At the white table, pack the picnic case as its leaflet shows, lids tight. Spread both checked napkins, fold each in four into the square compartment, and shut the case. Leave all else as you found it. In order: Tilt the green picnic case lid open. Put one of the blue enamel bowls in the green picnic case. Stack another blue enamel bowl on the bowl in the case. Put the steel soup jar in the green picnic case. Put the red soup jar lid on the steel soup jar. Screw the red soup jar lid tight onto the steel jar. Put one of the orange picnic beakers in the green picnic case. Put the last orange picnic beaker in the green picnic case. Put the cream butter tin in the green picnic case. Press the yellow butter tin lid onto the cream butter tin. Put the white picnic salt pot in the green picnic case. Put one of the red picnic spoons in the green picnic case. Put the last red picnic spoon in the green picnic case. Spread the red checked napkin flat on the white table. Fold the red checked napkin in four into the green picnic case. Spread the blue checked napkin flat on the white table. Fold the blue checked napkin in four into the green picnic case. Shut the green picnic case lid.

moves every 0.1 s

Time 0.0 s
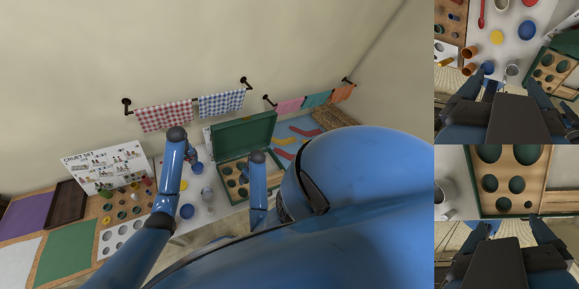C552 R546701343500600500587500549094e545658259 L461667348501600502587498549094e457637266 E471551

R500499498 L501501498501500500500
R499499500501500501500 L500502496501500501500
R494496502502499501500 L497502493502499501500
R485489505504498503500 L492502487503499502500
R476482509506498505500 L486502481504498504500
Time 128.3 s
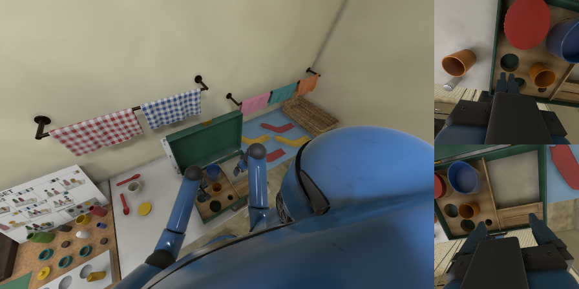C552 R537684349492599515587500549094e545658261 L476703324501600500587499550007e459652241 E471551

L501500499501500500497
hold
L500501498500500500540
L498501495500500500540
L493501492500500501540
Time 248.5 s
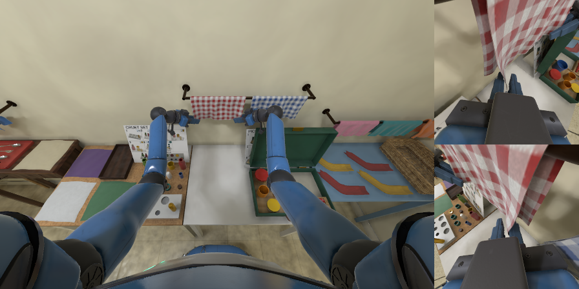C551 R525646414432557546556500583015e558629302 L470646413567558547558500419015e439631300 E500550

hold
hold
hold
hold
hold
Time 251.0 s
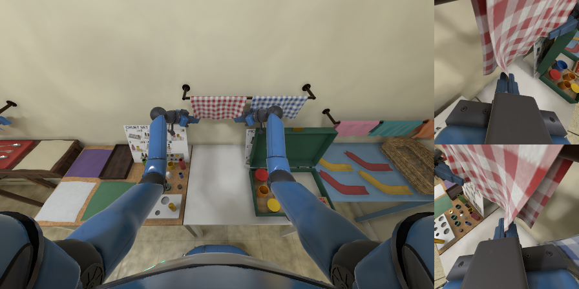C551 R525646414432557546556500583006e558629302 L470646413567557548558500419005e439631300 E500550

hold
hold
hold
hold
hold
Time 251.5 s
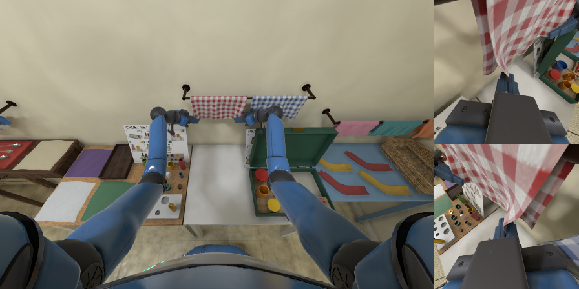C551 R525646414432557546556500583006e558629302 L470646413567557548558500419005e439631300 E500550

hold
hold
hold
hold
hold
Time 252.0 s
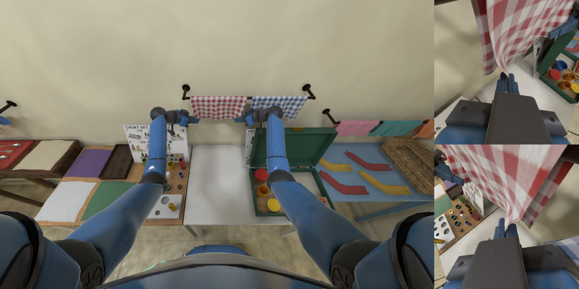C551 R525646414432557546556500583006e558629302 L470646413567557548558500419005e439631300 E500550

hold
hold
hold
hold
hold
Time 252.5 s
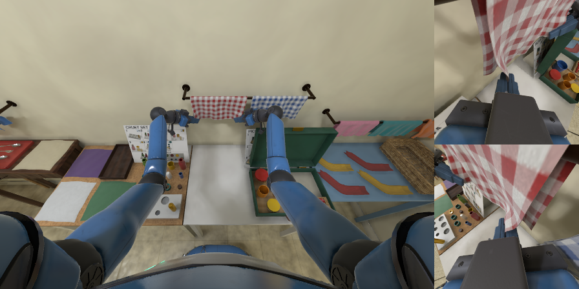C551 R525646414432557546556500583006e558629302 L470646413567557548558500419005e439631300 E500550

hold
hold
hold
hold
hold
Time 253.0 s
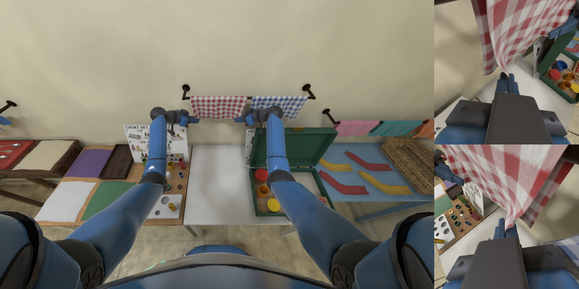C551 R525646414432557546556500583006e558629302 L470646413567557548558500419005e439631300 E500550

hold
hold
hold
hold
hold
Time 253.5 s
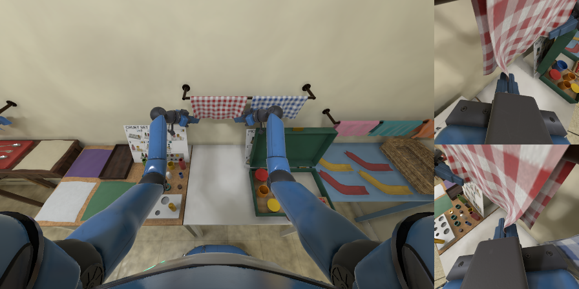C551 R525646414432557546556500583006e558629302 L470646413567557548558500419005e439631300 E500550

hold
hold
hold
hold
hold
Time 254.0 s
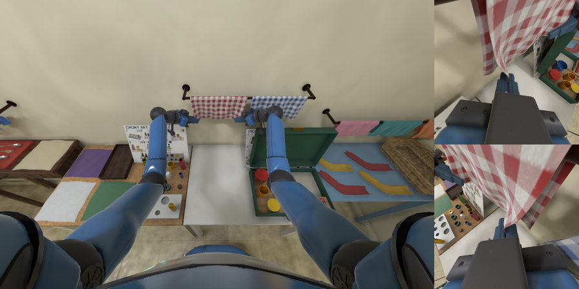C551 R525646414432557546556500583006e558629302 L470646413567557548558500419005e439631300 E500550

hold
hold
hold
hold
hold
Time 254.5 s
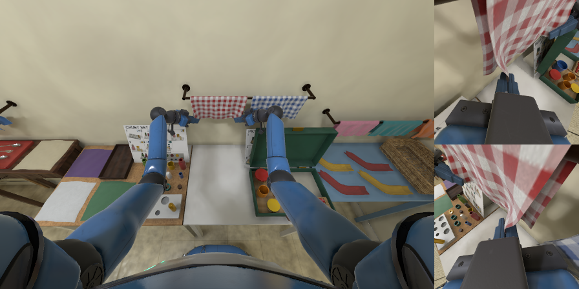C551 R525646414432557546556500583006e558629302 L470646413567557548558500419005e439631300 E500550

hold
hold
hold
hold
hold
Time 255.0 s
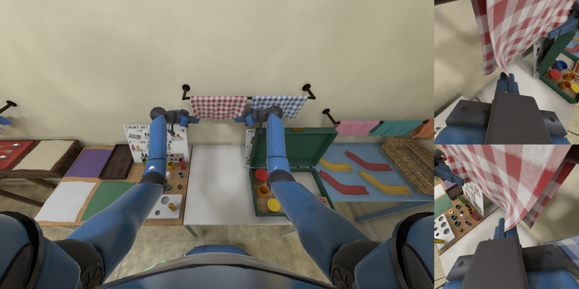C551 R525646414432557546556500583006e558629302 L470646413567557548558500419005e439631300 E500550

hold
hold
hold
hold
hold
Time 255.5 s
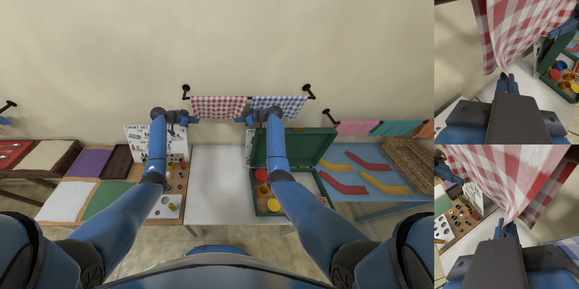C551 R525646414432557546556500583006e558629302 L470646413567557548558500419005e439631300 E500550

hold
hold
hold
hold
hold
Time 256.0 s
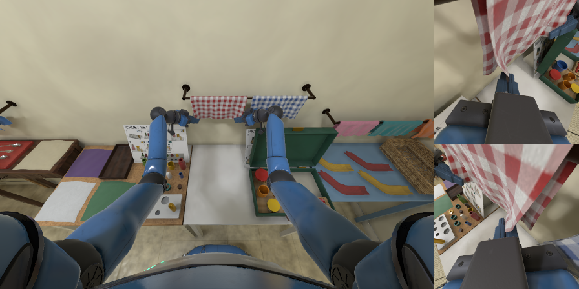C551 R525646414432557546556500583006e558629302 L470646413567557548558500419005e439631300 E500550

hold
hold
hold
hold
hold
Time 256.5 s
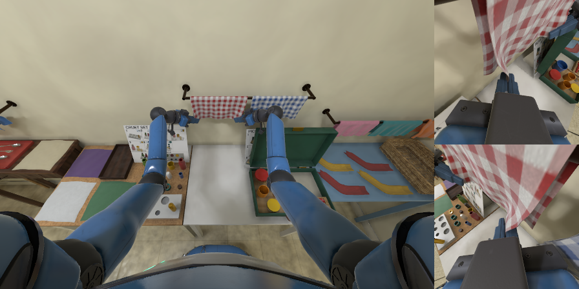C551 R525646414432557546556500583006e558629302 L470646413567557548558500419005e439631300 E500550

hold
hold
hold
hold
hold
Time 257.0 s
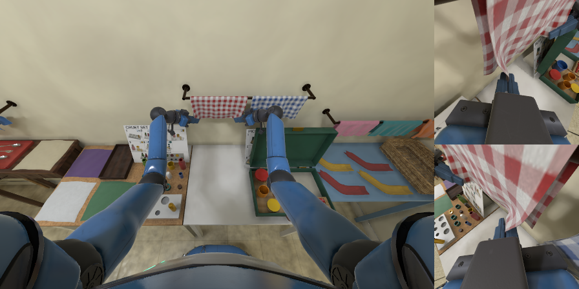C551 R525646414432557546556500583006e558629302 L470646413567557548558500419005e439631300 E500550

hold
hold
hold
hold
hold
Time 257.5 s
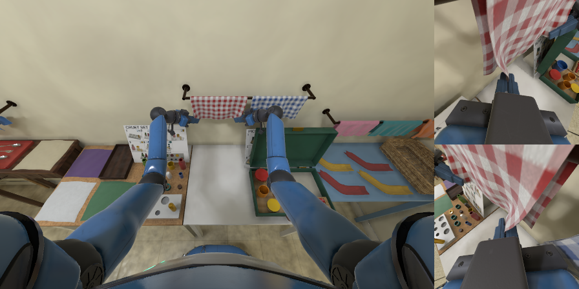C551 R525646414432557546556500583006e558629302 L470646413567557548558500419005e439631300 E500550

hold
hold
hold
hold
hold
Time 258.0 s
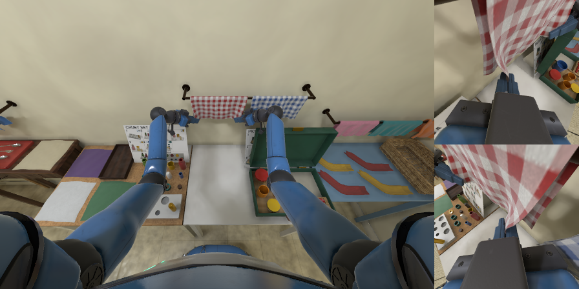C551 R525646414432557546556500583006e558629302 L470646413567557548558500419005e439631300 E500550

hold
hold
hold
hold
hold
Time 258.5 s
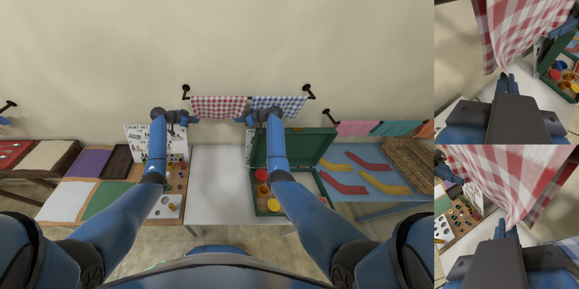C551 R525646414432557546556500583006e558629302 L470646413567557548558500419005e439631300 E500550

hold
hold
hold
hold
hold
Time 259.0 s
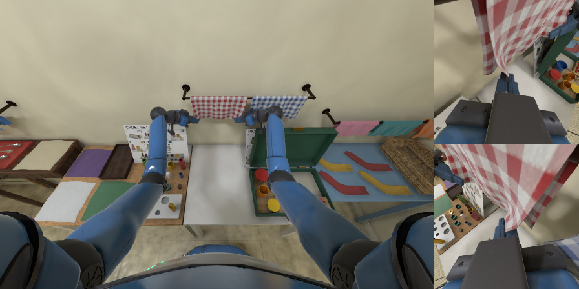C551 R525646414432557546556500583006e558629302 L470646413567557548558500419005e439631300 E500550

hold
hold
hold
hold
hold
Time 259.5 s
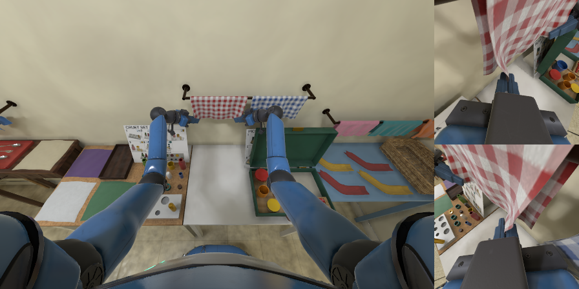C551 R525646414432557546556500583006e558629302 L470646413567557548558500419005e439631300 E500550

hold
hold
hold
hold
hold
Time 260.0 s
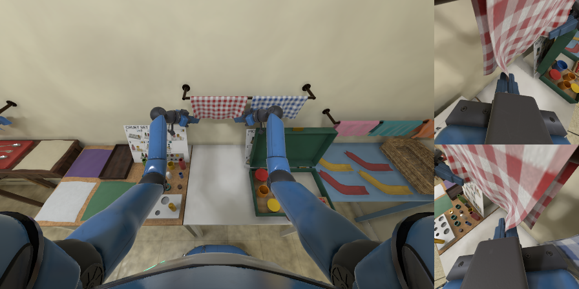C551 R525646414432557546556500583006e558629302 L470646413567557548558500419005e439631300 E500550

hold
hold
hold
hold
hold
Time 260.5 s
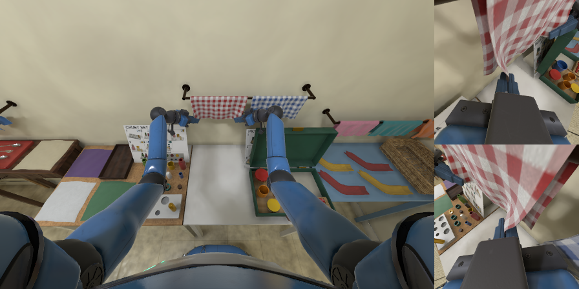C551 R525646414432557546556500583006e558629302 L470646413567557548558500419005e439631300 E500550

hold
hold
hold
hold
hold
